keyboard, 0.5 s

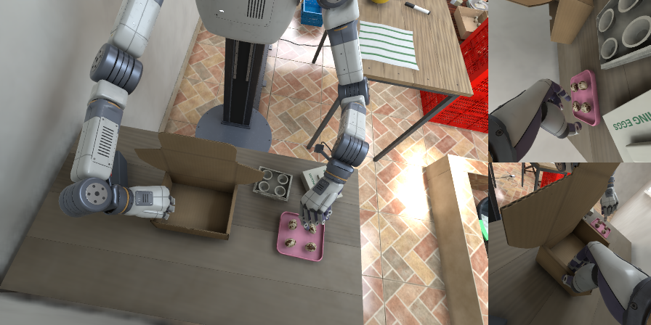R -166 711 215, -2 99 13, 99 0 14, 4, tips 15 34 124, 16 54 126, 4 52 125, -13 54 120, -27 53 109. L 270 720 170, 26 78 -57, 90 1 43, 34, tips 15 -13 124, 15 -80 126, 6 -44 74, -10 -40 66, -21 -39 60. Base. Camera 1583, 8 90 43, 100 -9 0

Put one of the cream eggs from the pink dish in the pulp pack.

R> x4 thumb -1 0 1 index 0 -2 -1 L> a1 f1 s1 l1 x1
